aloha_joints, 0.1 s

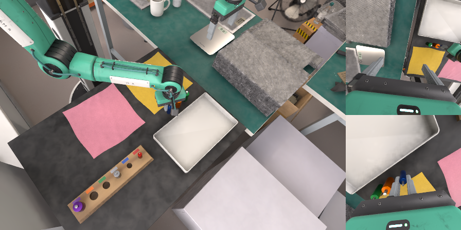R joints 22 -8 -40 70 9 -91 65, 521 58 49, 0 1 -100, -42 -91 -1, 18. L joints 39 59 -48 117 67 -97 47, 485 328 289, 0 0 -100, 0 -100 0, 110. Torso joints 865. Base. Camera 775 -247 819, -25 34 -90, 68 73 9
[0.679, 1.027, -0.834, 2.045, 1.166, -1.691, 0.828, 1.00, 0.385, -0.135, -0.697, 1.226, 0.156, -1.593, 1.131, 0.16, 0.865, 0.000, 0.000, 0.000]

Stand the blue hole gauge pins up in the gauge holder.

[0.679, 1.027, -0.834, 2.045, 1.166, -1.691, 0.829, 1.00, 0.387, -0.121, -0.691, 1.319, 0.161, -1.674, 1.121, 0.00, 0.865, 0.000, 0.000, 0.000]
